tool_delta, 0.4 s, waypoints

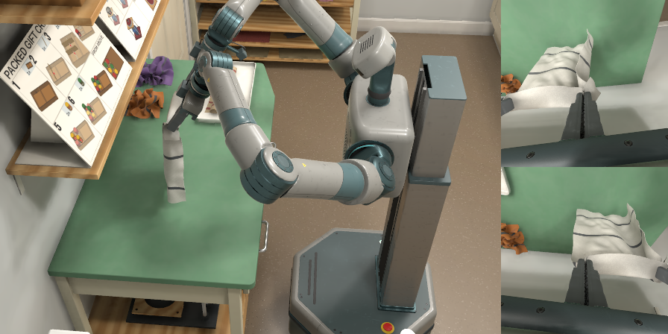R -214 1056 1444, -54 84 -4, -7 -10 -99, 2. L -231 1054 1285, -51 85 15, -13 10 -99, 3. Base. Camera 2195, -1 69 73, 100 2 0

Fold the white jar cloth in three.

R500499500500500500501 L500498501500500500501 B500500500
